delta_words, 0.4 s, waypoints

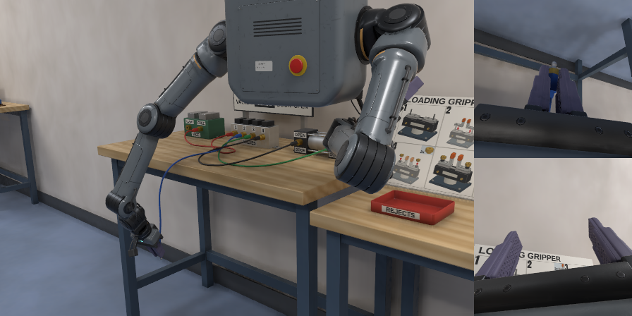R 455 120 1313, 74 -57 37, 22 -32 -92, 94. L -307 696 1599, 28 82 49, -86 0 50, 14. Base. Camera 1230, -1 22 98, 100 4 0

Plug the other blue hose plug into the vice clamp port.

R right 0 L left 52 up 57 near 15 tipnear 10 cw 21 tipleft 8 close 14 B500500500
